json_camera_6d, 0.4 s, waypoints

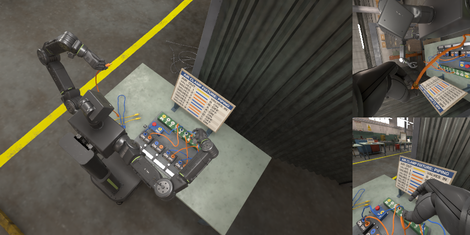R 94 98 1311, -61 11 79, 40 -82 42, 14, tips 12 21 104, 13 58 105, 5 36 62, -8 34 56, -18 32 50. L -368 -270 1173, 60 0 80, -45 -83 33, 2, tips 13 -29 104, 14 -50 105, 6 -38 53, -8 -35 47, -18 -35 43. Base. Camera 1652, 10 -42 -90
{"right": {"position": [0.094, 0.098, 1.311], "rotation": [-0.690, -0.568, -0.450, 0.397, -0.816, 0.421], "gripper": 0.014, "thumb": [0.012, 0.021, 0.104], "index": [0.013, 0.058, 0.105], "middle": [0.005, 0.036, 0.062], "ring": [-0.008, 0.034, 0.056], "little": [-0.018, 0.032, 0.050]}, "left": {"position": [-0.368, -0.270, 1.173], "rotation": [-0.666, 0.555, 0.498, -0.446, -0.832, 0.331], "gripper": 0.002, "thumb": [0.013, -0.029, 0.104], "index": [0.014, -0.050, 0.105], "middle": [0.006, -0.038, 0.053], "ring": [-0.008, -0.035, 0.047], "little": [-0.018, -0.035, 0.043]}, "base": [0.000, 0.000, 0.000]}

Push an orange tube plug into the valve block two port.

{"right": {"position": [0.094, 0.099, 1.311], "rotation": [-0.690, -0.568, -0.449, 0.396, -0.816, 0.422], "gripper": 0.014, "thumb": [0.012, 0.020, 0.104], "index": [0.013, 0.058, 0.105], "middle": [0.005, 0.036, 0.063], "ring": [-0.008, 0.034, 0.055], "little": [-0.018, 0.032, 0.050]}, "left": {"position": [-0.368, -0.269, 1.173], "rotation": [-0.666, 0.555, 0.498, -0.446, -0.832, 0.331], "gripper": 0.000, "thumb": [0.017, -0.055, 0.092], "index": [0.018, -0.025, 0.093], "middle": [0.006, -0.038, 0.053], "ring": [-0.009, -0.034, 0.048], "little": [-0.018, -0.035, 0.042]}, "base": [0.000, 0.000, 0.000]}
